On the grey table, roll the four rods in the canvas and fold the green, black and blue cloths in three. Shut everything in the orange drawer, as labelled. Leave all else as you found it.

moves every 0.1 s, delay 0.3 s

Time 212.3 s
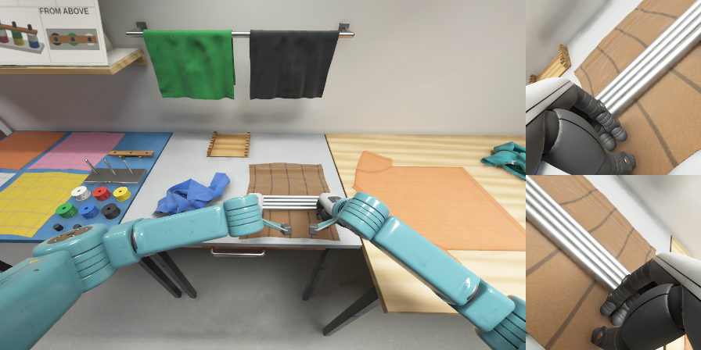C545 R544627329500600503501497600014t515532625i521562625m504561625e599595258 L496627329500600502498502400014t516468624i521439626m504439625e424584284 E500545

R500502491t500497500 L500502490
R500501491 L500502491e498500499
R500501492 L499502492t500502501
R500501493 L499501493
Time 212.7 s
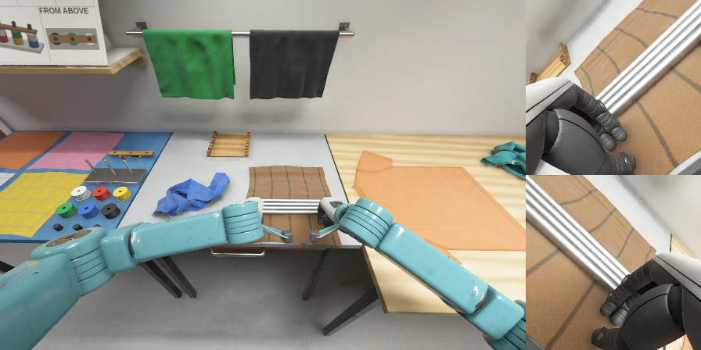C545 R544627325500600503501497600014t515532624i521562625m504561625e601595256 L496627325500600502498502400015t516468624i521439626m504439625e423585283 E500545

R500501494t500499501 L500502493
R500501496 L500502495
R500501497 L500502496
R500502498 L499502497
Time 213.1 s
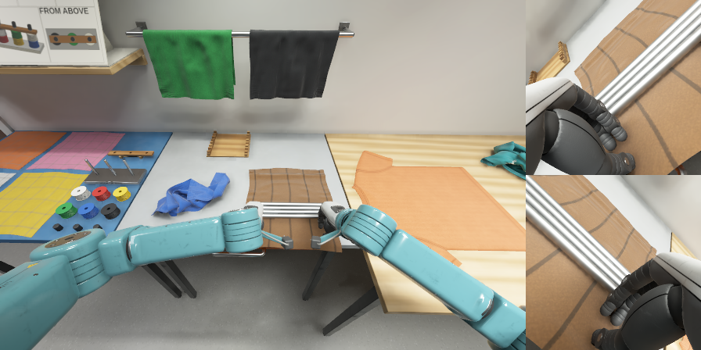C545 R543627322500600502501498600015t515531624i521562625m504561625e602595254 L495627322500600502498502400015t515468624i521439626m504439625e422585283 E500545

hold
R500502499t500498500
hold
Lt499503500
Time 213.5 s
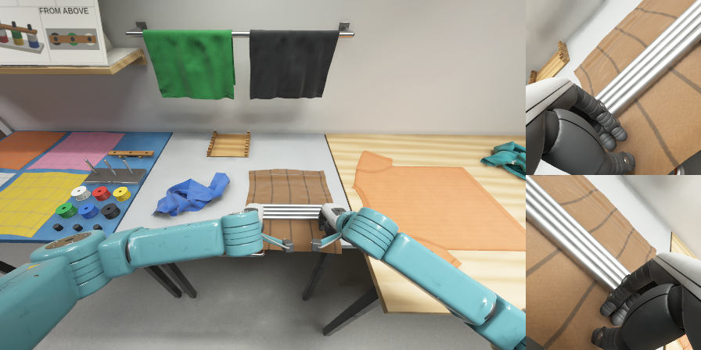C545 R543627321500600502501498600014t515532625i521562625m504561625e602595253 L495627321500600502498502400014t515468624i521439626m504439625e422585283 E500545

R500501498 L500502498
R500501497t501497501 L500502497
R500501497 L500501496
R500501497 L499501496
R500501497 L499501496t500502501
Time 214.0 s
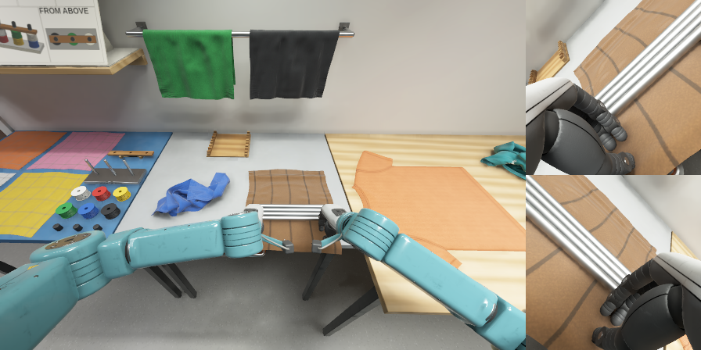C545 R543627320500600502501498600014t515533624i521562625m504561625e602595253 L495627320500600502498502400014t515468624i521439626m504439625e422586282 E500545

R500501497 L500501497
Rt499497500 L500501498t500501501
hold
hold
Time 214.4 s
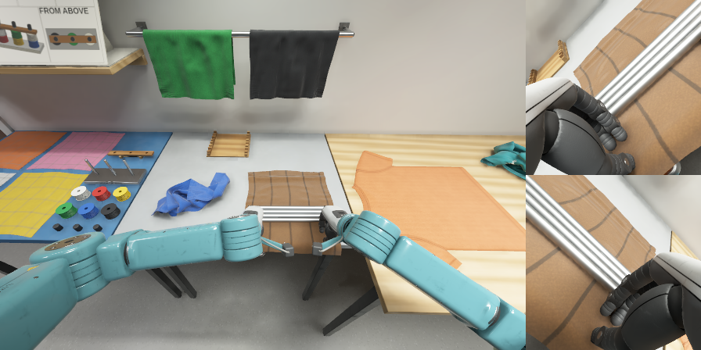C545 R544627319500600502501498600014t516532624i521562625m504561625e602595252 L495627319500600502498502400015t515469624i521439626m504439625e422586282 E500545

hold
Rt499497501i500501500m500502500
R499498499501500501500t499490501i500506500m500507500 L500498500501500500500t500507500i500494500m500494500
R499494498502501501500t499488501i500507500m500508500 L500494500503499500500t500510499i500490499m500492500
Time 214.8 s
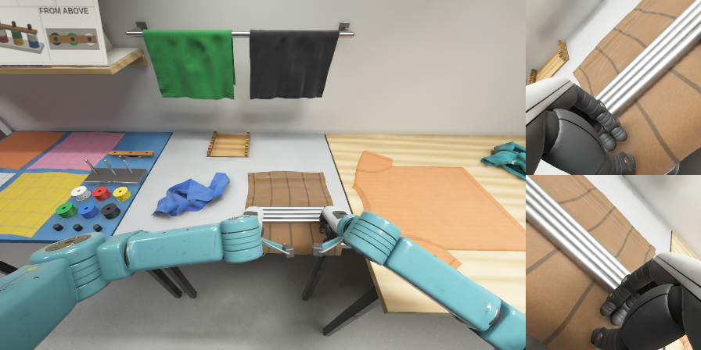C545 R544627318500600502501498600015t515532624i521562625m504561625e603595252 L495627318500600502498502400015t515469625i521439626m504439625e422586282 E500545

R500492497503501500500t500492500 L500492499504499500500t500508499i500492499
R500493495504500500500t500501499i500501500m500501500 L500493497504500500500t500500499i500499500m500499500
R500495493508500500500t501499499i500505500m500505500 L500495494507500500500t500502500i500497500m500496500
R500496490512500500500t500495500i500508500m500507500 L500496491512500500500t500506500i500493500m500492500
R500497487514500499500t500494500 L500497488515500500500i500493500e498504496
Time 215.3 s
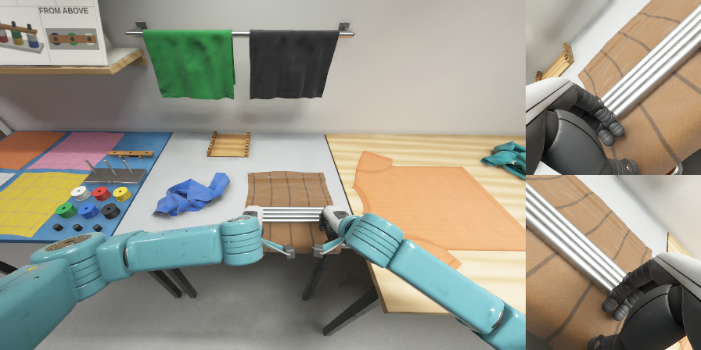C545 R543625318500600505502495600032t515521625i521568625m504569625e603595251 L495625318500600505499505400030t515477624i521431625m504432625e422586282 E500545

R500498486516500499500 L500498486516500500500
R500499485516500500500 L500499485516500500500
R499500485516500500500 L501500484515500500500
R500500485516500500500 L500500485515500500500
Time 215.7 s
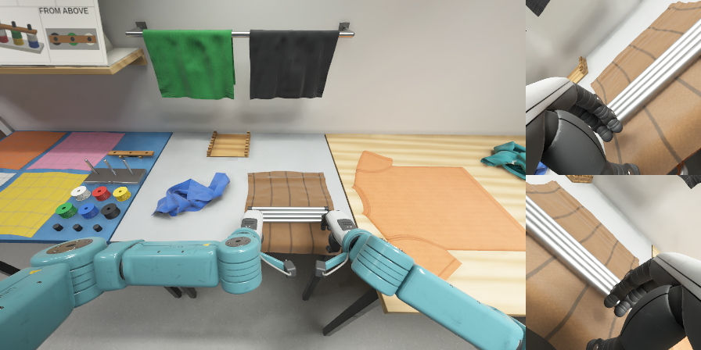C545 R543623314500598520502480598041t515519624i521575625m504575625e606596244 L495623315500598521499521402041t515481624i521425625m504425625e421587281 E500545

R500500486516500500500e505498476 L500501486516500500500
R500502487516500500500e504498478 L500502487515500500500e502514485
R500503489515500500500e501500480 L500502492511500500500e501513486
R500502493510500500500e500500488
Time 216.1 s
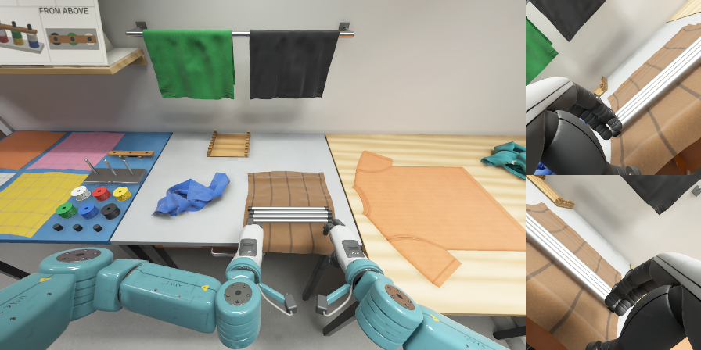C545 R543622308500590543502457590044t515517624i521576625m504576625e608596232 L495622309500590543499543410044t515483624i521424625m504423625e422591277 E500545

R500501498
L500500500
hold
L500500500
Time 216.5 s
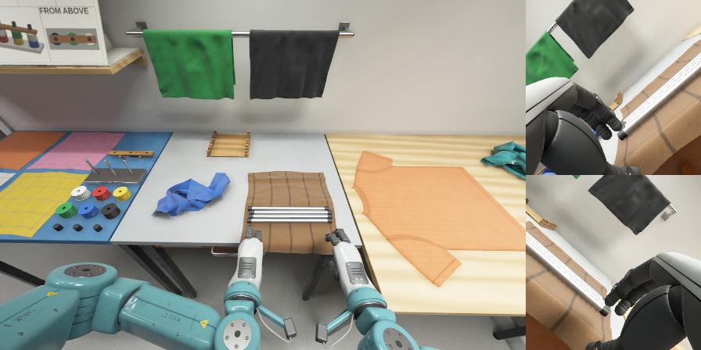C545 R543623304500580560502440580044t515517624i521576625m504576625e609596224 L495623306501582557499557418044t515483624i521424625m504423625e423595273 E500545

R500500502 L500500502 B499500500
R500500504 L500500504 B497500500
R500500506 L500500506 B494500500
R500500508 L500500508 B492500500
R500500511 L500500511 B490500500
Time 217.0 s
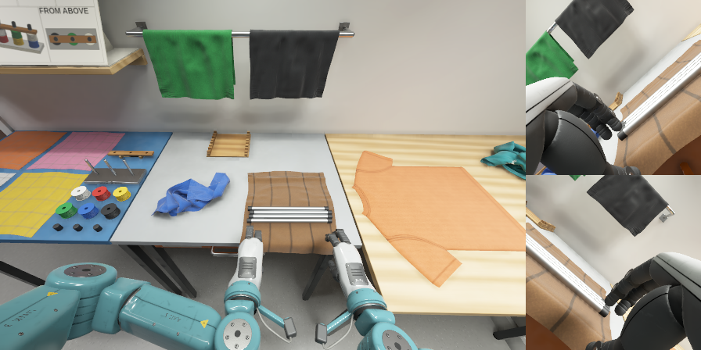C545 R543623305500579561502439579044t515517624i521576625m504576625e609596224 L495623306501582557499557418044t515483624i521424625m504423625e423595273 E500545

R500500513 L500500513 B488501500
R501500514 L500500513 B487501500
R501500514 L500500514 B486500500
R501500515 L501500516e500494506 B485500500
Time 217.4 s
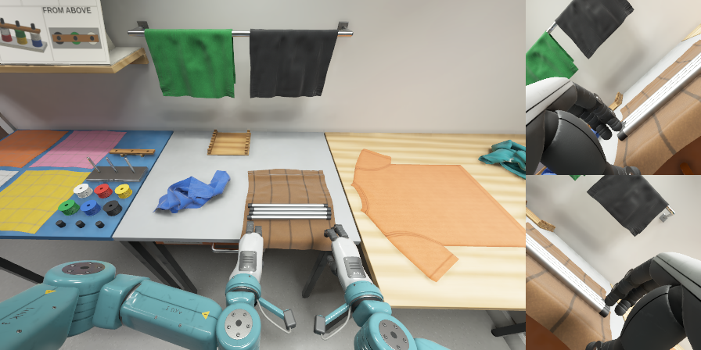C545 R543623308500579561502439579044t515517624i521576625m504576625e608597226 L495623310501582557499557418044t515483624i521424625m504423625e422594274 E500545

R501500515 L501500516e500493507 B485500500
R500499515 L500500515 B486500500
R500500515 L500500514 B486500500
R500500514 L500500514 B487501500
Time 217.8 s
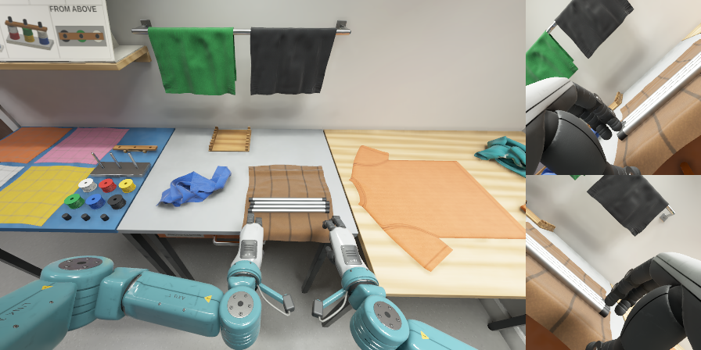C545 R543623315500579561502439579044t515517624i521576625m504576625e607597230 L495623316501582557499557418044t515483624i521424625m504423625e422593276 E500545

R500499512 L500500512 B488501500
R500500510 L500500510 B490500500
R500500508 L501500508 B493500500
R501500506 L501500506 B495500500
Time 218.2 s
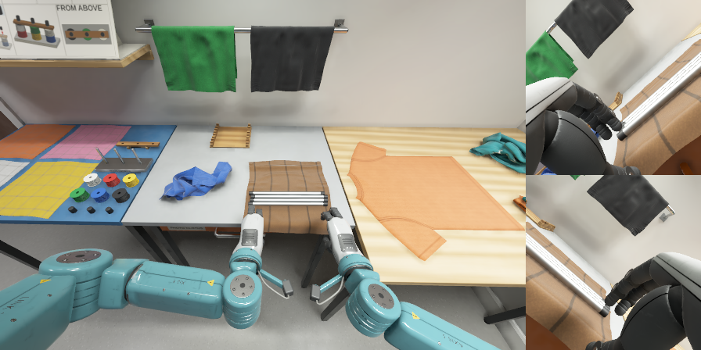C545 R543623321500579561502439579044t515517624i521576625m504576625e606598234 L496623323501582557499557418044t515483624i521424625m504423625e422591278 E500545

R500500504 L500500504 B497500500
hold
hold
hold
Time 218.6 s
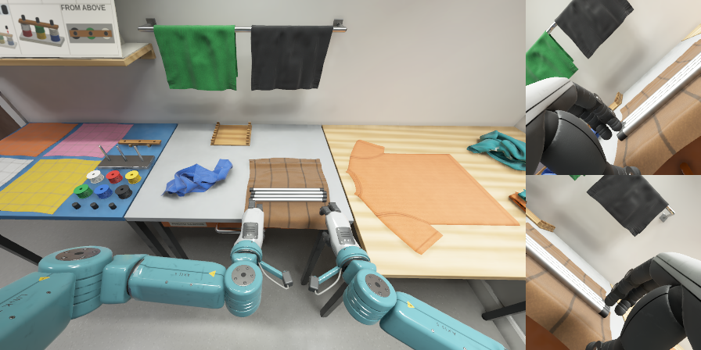C545 R543623325500579561502439579044t515517624i521576625m504576625e605598236 L496623326501582557499557418044t515483624i521424625m504423625e422590278 E500545

hold
R500504499506500500500 L500504498507500500500
R501508497513500500500 L500507496514500500500
R500510496515500499500 L500509494517500500500
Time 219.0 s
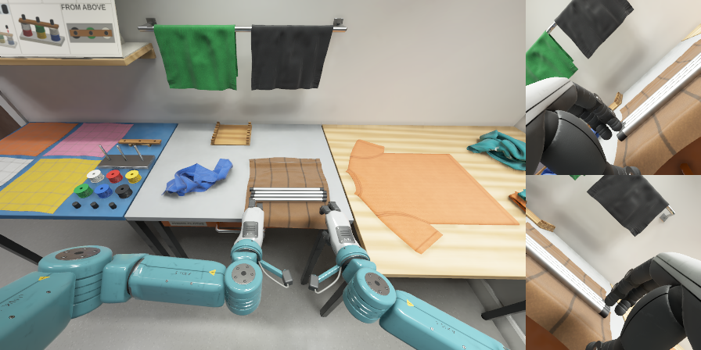C545 R543623325500579561502439579044t515517624i521576625m504576625e605598236 L496623327501582557499557418044t515483624i521424625m504423625e422590278 E500545

R500509496515500499500 L500509495517500500500
R500510497515500500500 L500510495517500500500e508508494
R500510497516500500500 L500509496517500500500
R500511498516500500500 L500510497517500500500
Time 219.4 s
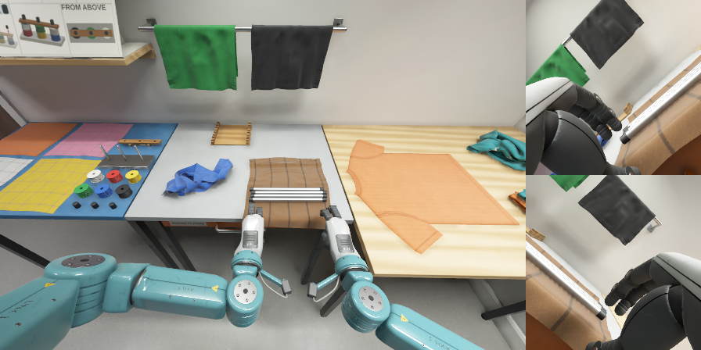C545 R544625325501570572501428570044t515517624i521576625m504576625e603600232 L496625326501572570499570428044t515483624i521424625m504423625e423593276 E500545

R500511499516500499500 L500511498517500500500
R500513503516500499500 L500513502517500500500
R500514506515500500500 L500514506515500500500e518512486
R499510508510500500500 L500511508510501500500e513509489
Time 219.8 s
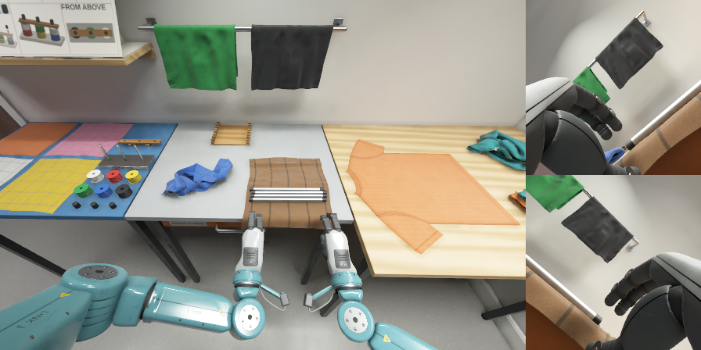C545 R544629324501551586501414551044t515517624i521576625m504576625e599603229 L496628325501551586499586449044t515483624i521424625m504423625e427597272 E500545

R499504509505500500500 L500505509
R500501510 L500501510501500500500
R501500510 L500500510
R500500510 L500500510
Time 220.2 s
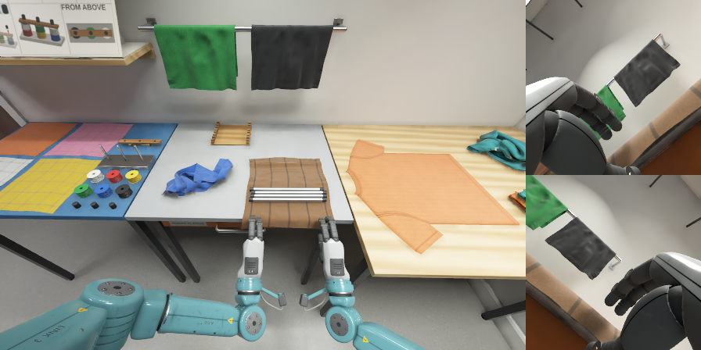C545 R544633326502532595500405532044t515517624i521576625m504576625e593606233 L496633327501532595499595468044t515483624i521424625m504423625e434601267 E500545

R500500510 L500500510
R500500510 L500500510
R500500509 L500499509
R500498505
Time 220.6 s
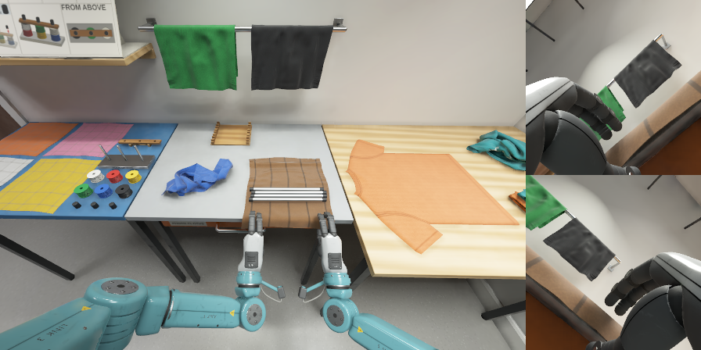C545 R544633331502531595500405531044t515517624i521576625m504576625e591607236 L496633331501531595499595469044t515483624i521424625m504423625e436601268 E500545

R500496501 L500498500
R501496499 L500497499
R500496498t500504500i500497500m500497500 L500497499t500497500i500502500m500502500
R500496498i500498500m500499500 L500497498t501498500i500501500m500501500
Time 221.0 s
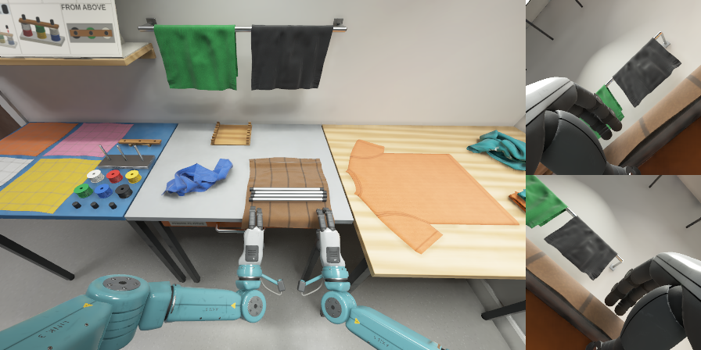C545 R544633334502531595500405531044t515517624i521576625m504576625e590607238 L496632335501531595499595469044t515483624i521424625m504423625e436600269 E500545

R500497497t501509499i500495499m500497499 L500497497t501493500i500504500m500502500
R500497496t500501500i500499500m500499500 L500498497t500500501i500499500m500500501
R500497496t501507499i500496500m500497500 L500498496t500495500i500503500m500502500
R500496497i500497500 L500497496t500494499i500504500m500503500
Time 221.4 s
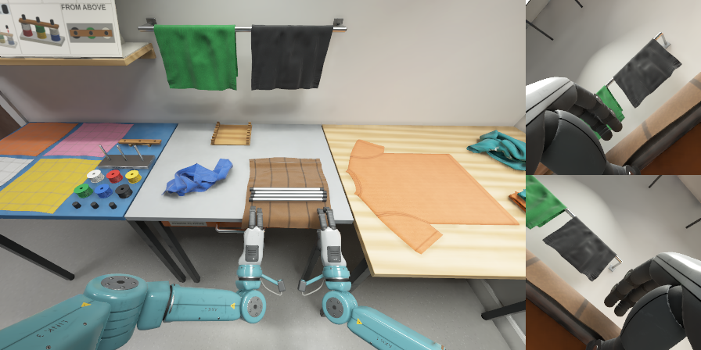C545 R544631334502531595500405531040t515519624i521574625m504574625e591606237 L496631334501531595499595469041t515481624i521425625m504425625e435600270 E500545

R500497497t500506499i500496499 L500497496t500492498m500504499
R500498497t499497501i500502500m500501500 L500497496t500502500i500499500m500501500
R500498497 L500498497i500498500
Rt500496501 L500499498
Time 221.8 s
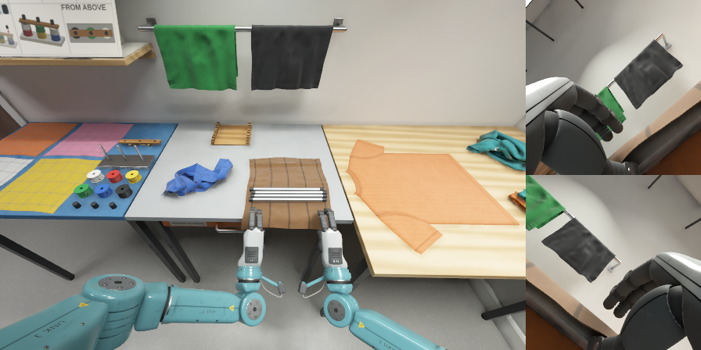C545 R544630332502531595501405531032t516524624i521571625m504572625e592606236 L496630333501531595499595469035t515477624i521428625m504426625e434600269 E500545

R500500499
hold
hold
hold
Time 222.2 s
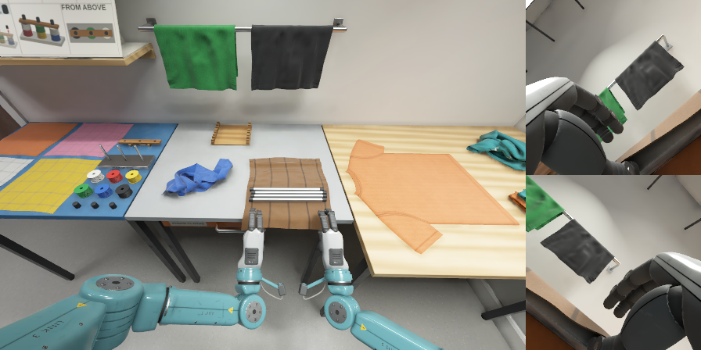C545 R544629331502531595500405531035t515522625i521572625m504572625e593606235 L496629331501531595499595469035t515478624i521428625m504428625e434600269 E500545

hold
R500499499t500506500i500496500m500495500 L500499499t500495500i500504500m500505500
R500498498 L500498499
R501498498i500496500m500495500 L499498498i500504500m500505500
R500498498t500502499i500499500m500499500 L499498498t500499500i500501500m500501500
R500498498t500507498i500496499m500498499 L500499498t500494499i500503499m500502499
R500499498t500504500i500496500m500495500 L501499498t500497500i500504500m500505500
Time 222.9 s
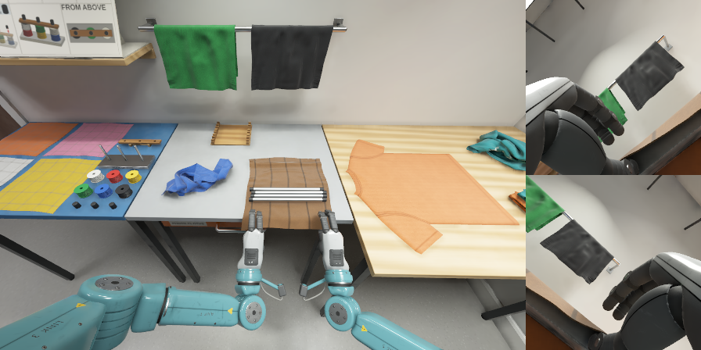C545 R544629330502531595500405531027t515526625i521569625m504568625e593606235 L496629331501531595499595469028t515474624i521431625m504432625e433600269 E500545

Lt500497500
R500499498t500501501i500497501m500496501 L500499499t500498501m500504501
R500500498500499500500t500503500i500496500m500495500 L500500499t500497500i500504500m500505500
Rt500504500i500495500m500495500 L500501499t500496500m500505500
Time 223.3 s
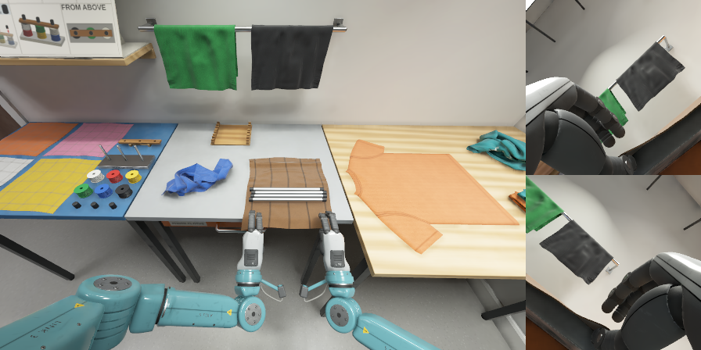C545 R544628329502531595501405531018t515531624i521565625m504565625e594606234 L496628330501531595499595469021t515471624i521435625m504436625e433600269 E500545

R500501500t500505500i500494500m500495500 L500501499t500495500i500504500m500505500
R500501500i500495500 Li500504500m500503500
Rt500503499i500498499m500498499 Lt500496500i500504500
Rt500509497i500495498m500496498 Lt500498499i500501500m500502499
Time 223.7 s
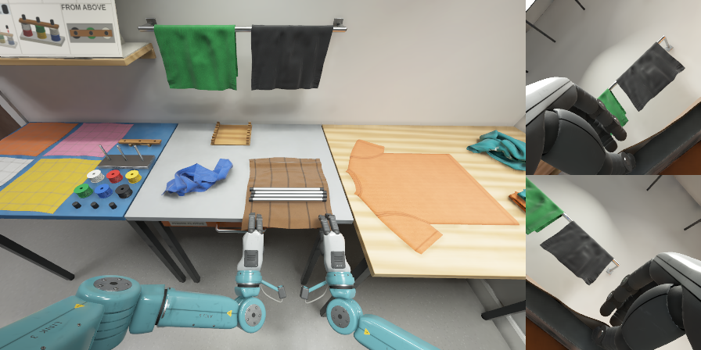C545 R544628329501531595500405531010t515534624i521561625m504559625e594606234 L496628330501531595499595469012t515467624i521439625m504441625e433600269 E500545

Rt499500500i500499500m500499500 Lt500493498i500503499m500504499
Rm500501501 Lt500499500i500501500m500501500
Rt500501500m501500500 Lt500495499i500503499m500501499
Rt501509497i500495498m500497499 Lt499500501i500502501m500503501
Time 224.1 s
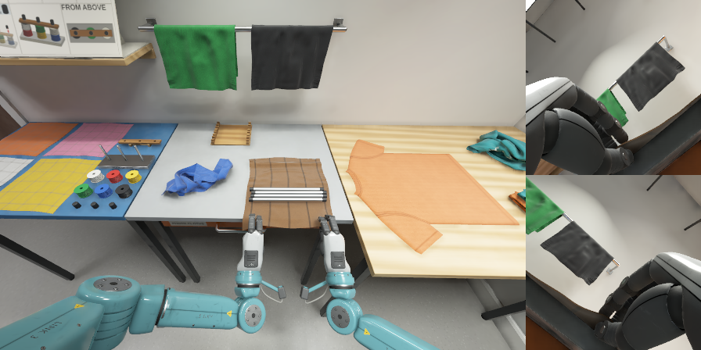C545 R544628329501531595500405531000t516541623i521555624m504555624e594606234 L496628330501531595499595469005t516463624i521442625m504444625e433600269 E500545

Rt502515495i500491497m500494498 Lt500498501i500503501
Rt500501501i500497500m500497500 Lt500498501i500503501m500504501
Rt500496502i500502501m500496501 Lt500496500i500506499m500506499
Rt500496501m500496501 Lt500494500i500507499m500505499
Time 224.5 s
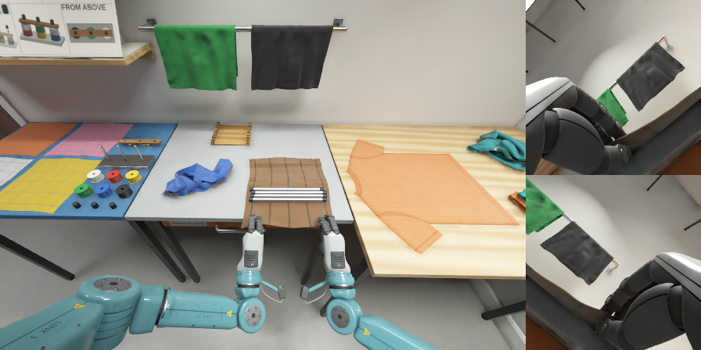C545 R544628329501531595500405531000t515541623i521555625m504554625e594606234 L496628330501531595499595469000t515460624i521445625m504447625e433600269 E500545

Rm500495500 Li500507498
Rt500505499i500496499m500499499 Lt500494498i499504499
Rt501512497i499492498m500499498 Lt501487495i499509497m500506497
Rt501517494i499489496m501497497 Lt501480493i498514495m501508496
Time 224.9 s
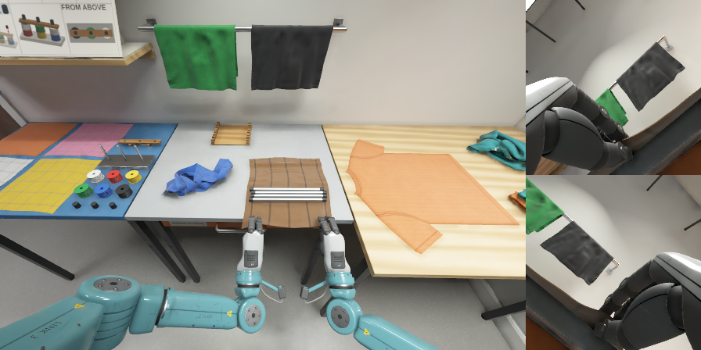C545 R544628329501531595500405531000t515538625i521557626m504550626e594606234 L496628330501531595499595469000t515460626i522447626m504450626e433600269 E500545

Rt501516494i499490496m501495497 Lt502478492i498515494m501508496
hold
Rt501516494
hold
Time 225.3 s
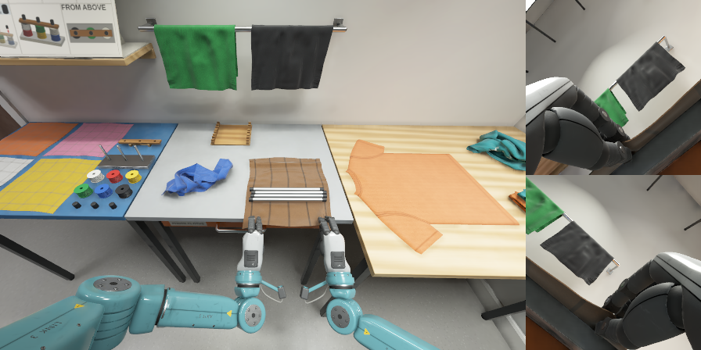C545 R544628329501531595500405531000t515541624i521554625m504551625e594606234 L496628330501531595499595469000t515459625i521449626m504451626e433600269 E500545

L500500500
hold
hold
hold
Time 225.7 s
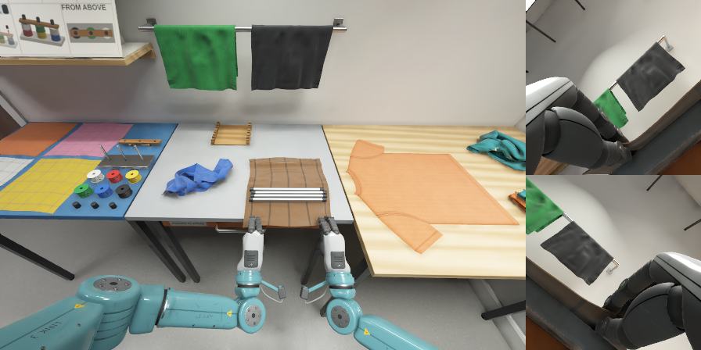C545 R544628329501531595500405531000t515541624i521554625m505551625e594606234 L496628330501531595499595469000t514460626i519449626m504451627e433600269 E500545

hold
R500500499
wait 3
R500494503496501500500 L500494502496500499500
R500488505491501500500 L500489505491500499500
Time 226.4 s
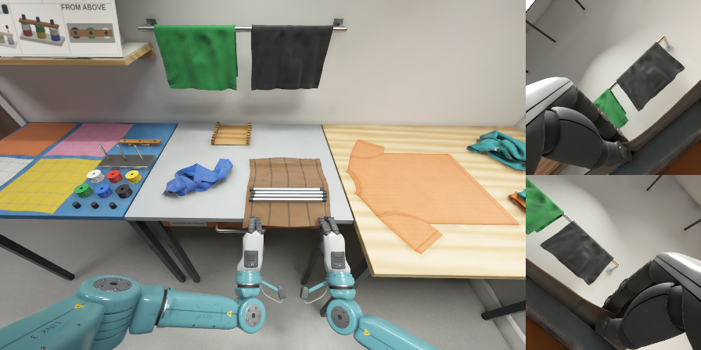C545 R544628329501531595500405531000t515541624i521554625m505551625e594606234 L496628330501531595499595469000t514460626i519449626m504451627e433600269 E500545

R500486506489500500500 L500487507489500500500
R500487507489500500500 L500487507489500500500
R500488509489500500500e507496503 L500487508488500500500
R500488509488500501500e507496506 L500488509488500500500
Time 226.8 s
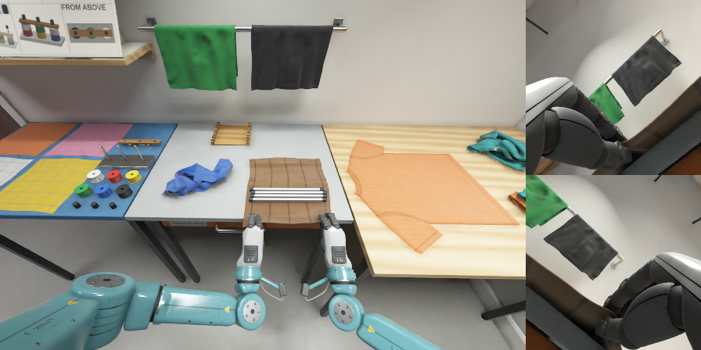C545 R544626330502539592501408539000t515541624i521554625m505551625e596605233 L496626331501539592500592461000t514460626i519449626m504451627e430599270 E500545

R500488511488500501500e505496507 L500489511488500500500
R500489511488500500500 L500490511488500500500
R500489511488500500500 L499489511488500500500
R500490511488500500500 L500490511487500500500
